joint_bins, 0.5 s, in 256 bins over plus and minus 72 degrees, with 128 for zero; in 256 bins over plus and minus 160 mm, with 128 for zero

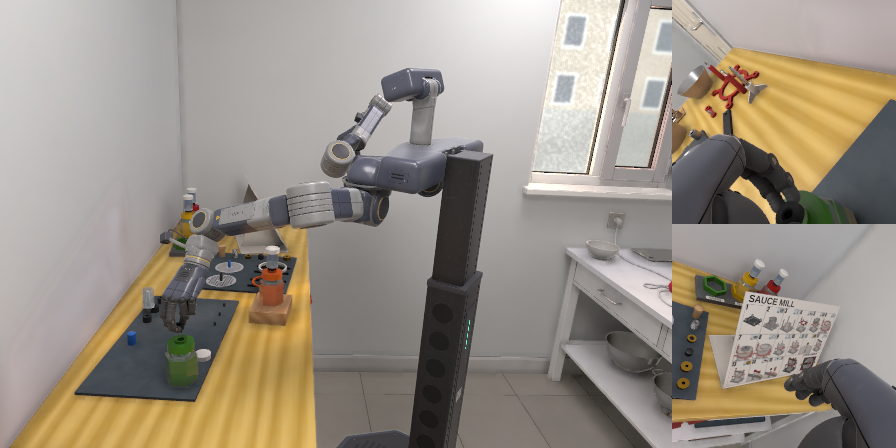R joints -36 103 47 110 -80 -115 -67, 415 -264 402, 0 0 -100, 100 0 0, 96, tips 15 -12 123, 21 106 124, 4 106 125, -13 107 122, -28 104 102. L joints 91 101 -110 90 64 -80 109, 329 622 150, 0 0 -100, 24 -97 0, 13, tips 15 -33 123, 24 -61 125, 6 -62 124, -10 -43 56, -22 -42 51. Torso joints 638. Base. Camera -497 1353 739, 48 -83 -30, -85 -52 6

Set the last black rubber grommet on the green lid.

128 128 128 128 128 128 128 255 128 128 128 128 128 128 128 128 128 128 128 128 128 128 128 130 128 127 128 128 130 127 0 129 128 129 128 129 128 128 128 128 128 128 128 128 128 128 128 128 128 128
